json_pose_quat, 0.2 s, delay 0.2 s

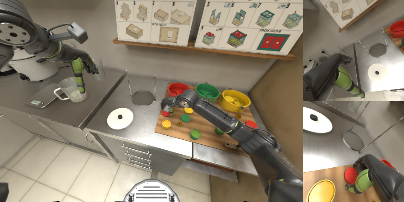R 512 -93 25, 0 1 -100, 85 53 0, 41, tips 15 9 125, 15 85 126, 6 43 74, -10 40 66, -21 39 59. L 433 228 317, 0 0 -100, -100 0 0, 96, tips 15 12 123, 21 -106 124, 4 -106 125, -13 -107 122, -28 -104 102. Base. Head 0 46. Camera 108 -3 542, 69 0 -72, 0 -100 0
{"right": {"position": [0.512, -0.093, 0.025], "rotation": [0.003, -0.484, -0.875, -0.003], "gripper": 0.041, "thumb": [0.015, 0.009, 0.125], "index": [0.015, 0.085, 0.126], "middle": [0.006, 0.043, 0.074], "ring": [-0.010, 0.040, 0.066], "little": [-0.021, 0.039, 0.059]}, "left": {"position": [0.433, 0.228, 0.317], "rotation": [0.001, -0.708, 0.707, 0.000], "gripper": 0.096, "thumb": [0.015, 0.012, 0.123], "index": [0.021, -0.106, 0.124], "middle": [0.004, -0.106, 0.125], "ring": [-0.013, -0.107, 0.122], "little": [-0.028, -0.104, 0.102]}, "base": [0.000, 0.000, 0.000], "head": [0.000, 0.800]}

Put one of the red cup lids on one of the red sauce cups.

{"right": {"position": [0.512, -0.093, 0.020], "rotation": [0.002, -0.484, -0.875, -0.003], "gripper": 0.035, "thumb": [0.015, 0.013, 0.124], "index": [0.015, 0.081, 0.126], "middle": [0.006, 0.044, 0.073]}}
